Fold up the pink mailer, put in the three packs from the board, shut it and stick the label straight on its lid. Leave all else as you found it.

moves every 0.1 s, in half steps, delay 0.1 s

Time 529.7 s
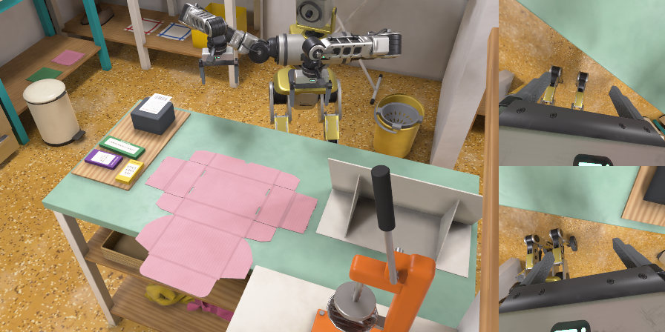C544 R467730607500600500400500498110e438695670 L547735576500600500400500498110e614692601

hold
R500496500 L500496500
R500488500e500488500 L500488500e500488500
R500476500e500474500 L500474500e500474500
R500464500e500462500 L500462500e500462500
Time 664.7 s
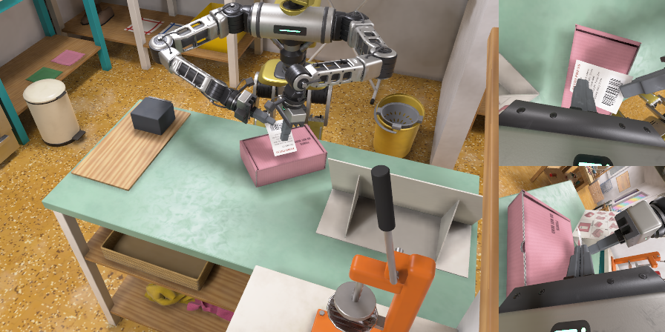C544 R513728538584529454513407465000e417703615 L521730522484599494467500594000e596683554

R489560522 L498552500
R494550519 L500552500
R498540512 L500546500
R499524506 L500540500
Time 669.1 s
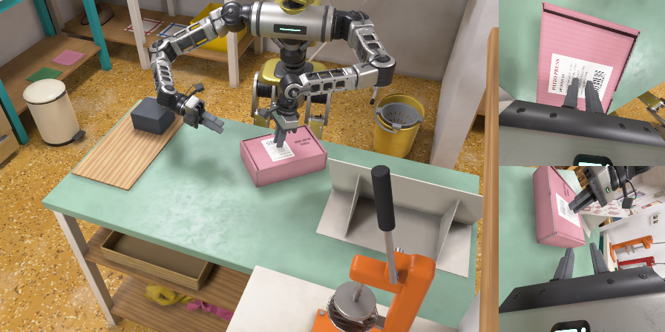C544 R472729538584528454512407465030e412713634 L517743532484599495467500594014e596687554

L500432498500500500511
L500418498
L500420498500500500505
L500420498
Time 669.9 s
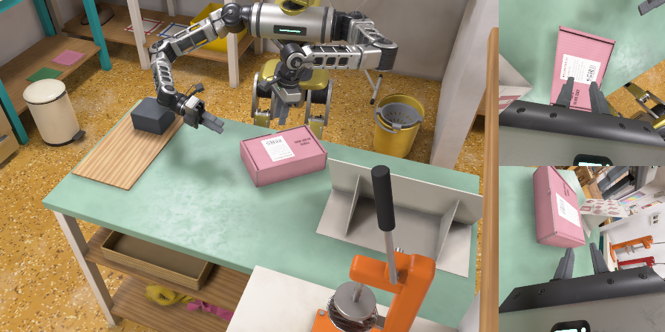C544 R472729538585528454512407465030e412714634 L517717532483598494467500594030e595675555

hold
hold
hold
hold
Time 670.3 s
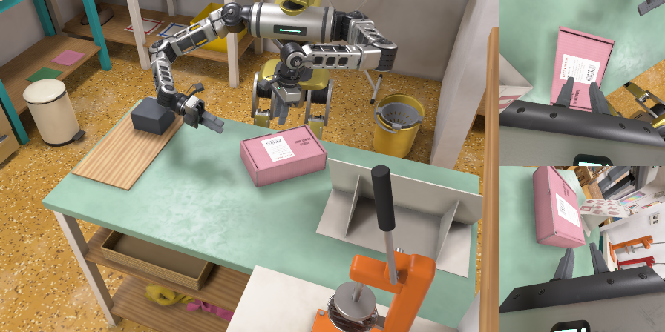C544 R472729538584528454512407466030e412714634 L517717532484598495467500594030e595675555

hold
hold
hold
hold
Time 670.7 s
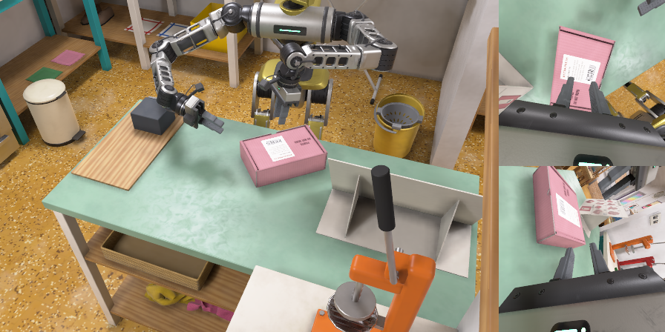C544 R472729538584528454512407465030e412714634 L517717532484598495467500594030e595675555

hold
hold
hold
hold
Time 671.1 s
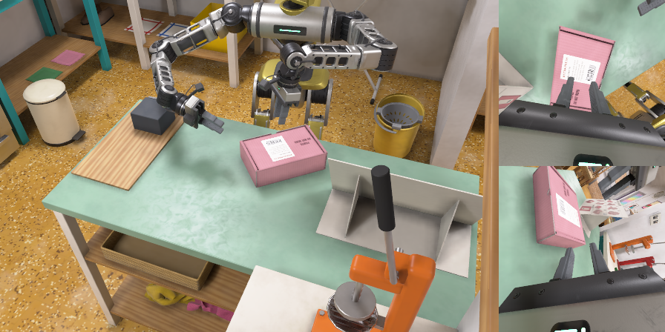C544 R472729538584528454512407465030e412714634 L517717532484598495467500594030e595675555

done
